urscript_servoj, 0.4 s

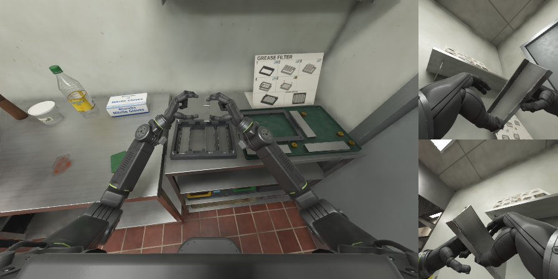R joints 23 25 -30 107 140 -18 -71, 521 2 268, 31 94 -15, 43 0 90, 45, tips 13 10 104, 20 67 105, 5 67 105, -8 35 47, -18 35 42. L joints 21 22 -19 99 134 -31 -66, 548 57 255, 31 -94 -14, -42 0 -91, 60, tips 12 -3 105, 20 -76 105, 5 -75 106, -8 -34 55, -18 -33 50. Torso joints 787. Base. Head 0 50. Camera 128 6 572, 64 0 -77, 0 -100 0
servoj([0.3963, 0.4397, -0.5284, 1.8691, 2.4476, -0.3061, -1.2425]) # right
rq_move(114) # right
set_thumb([0.013, 0.010, 0.104]) # right
set_index([0.020, 0.067, 0.105]) # right
set_middle([0.005, 0.067, 0.105]) # right
set_ring([-0.008, 0.035, 0.047]) # right
set_little([-0.018, 0.035, 0.042]) # right
servoj([0.3638, 0.3895, -0.3358, 1.7354, 2.3392, -0.5429, -1.1468]) # left
rq_move(64) # left
set_thumb([0.012, -0.003, 0.105]) # left
set_index([0.020, -0.076, 0.105]) # left
set_middle([0.005, -0.075, 0.106]) # left
set_ring([-0.008, -0.034, 0.055]) # left
set_little([-0.018, -0.033, 0.050]) # left
set_torso([0.787])
set_base([0.000, 0.000, 0.0000])
set_head([0.0006, 0.8802])

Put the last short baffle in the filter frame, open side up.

servoj([0.3982, 0.4403, -0.5345, 1.8748, 2.4445, -0.2985, -1.2417]) # right
rq_move(162) # right
set_thumb([0.015, 0.034, 0.100]) # right
set_index([0.019, 0.054, 0.103]) # right
set_middle([0.005, 0.055, 0.102]) # right
servoj([0.3588, 0.3926, -0.3304, 1.7409, 2.3424, -0.5451, -1.1467]) # left
set_middle([0.005, -0.076, 0.106]) # left
set_ring([-0.009, -0.034, 0.055]) # left
set_little([-0.018, -0.033, 0.049]) # left
set_base([-0.001, 0.004, -0.0024])
